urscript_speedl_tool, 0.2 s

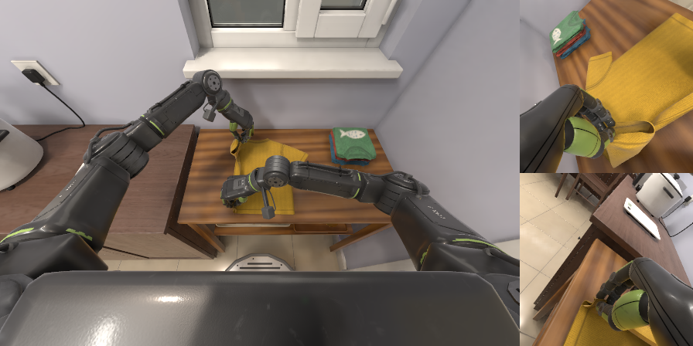R -86 557 233, -13 99 1, -99 -13 1, 0, tips 17 42 123, 23 57 126, 4 53 125, -12 50 122, -28 51 109. L -72 495 465, -14 99 0, -99 -14 1, 0, tips 16 -44 121, 21 -57 125, 4 -55 124, -12 -53 122, -28 -55 109. Base. Head 0 57. Camera 596, 0 84 54, 100 0 0

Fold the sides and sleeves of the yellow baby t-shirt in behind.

speedl(in_tool([-0.001, -0.024, -0.004, -0.12, -0.01, 0.04]), a=5) # right
rq_move(255) # right
set_thumb([0.000, 0.000, 0.000]) # right
set_index([0.000, 0.000, 0.000]) # right
set_middle([0.000, 0.000, 0.000]) # right
set_ring([0.000, 0.000, 0.000]) # right
set_little([0.000, 0.000, 0.000]) # right
speedl(in_tool([0.003, -0.097, 0.012, -0.10, -0.03, -0.02]), a=5) # left
rq_move(255) # left
set_thumb([0.000, 0.000, 0.000]) # left
set_index([0.000, 0.000, 0.000]) # left
set_middle([0.000, 0.000, 0.000]) # left
set_ring([0.000, 0.000, 0.000]) # left
set_little([0.000, 0.000, 0.000]) # left
set_base([0.000, 0.000, 0.00])
set_head([0.00, 0.00])
